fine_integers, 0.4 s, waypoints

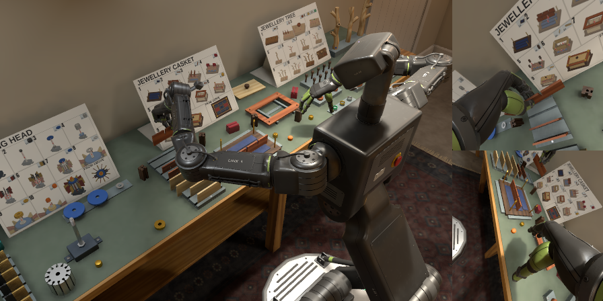R 371 -284 127, 1 0 -100, 65 76 1, 96, tips 15 -12 123, 21 106 124, 4 106 125, -13 107 122, -28 104 102. L 658 229 162, -4 -1 -100, -100 -6 4, 3, tips 15 -37 124, 23 -55 125, 6 -55 125, -10 -41 63, -21 -39 57. Base. Camera -391 886 1125, 56 -50 -67, -67 -74 -1
37129,-28424,12705,10810,29400,119,9600,1502,-1209,12305,2110,10570,12422,396,10637,12530,-1254,10676,12160,-2816,10442,10219,65761,22908,16156,22592,-21293,-336,314,1511,-3683,12429,2329,-5491,12503,635,-5505,12513,-960,-4059,6340,-2086,-3910,5729,0,0,0

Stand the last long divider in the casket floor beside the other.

37150,-28466,12712,10806,29388,116,9600,1492,-1200,12307,2112,10562,12425,393,10631,12533,-1256,10666,12164,-2816,10434,10224,57569,10254,16244,21980,-20653,-1703,122,1504,-3791,12347,2393,-5440,12453,627,-5411,12471,-971,-4092,6392,-2056,-3910,5721,-2,10,3
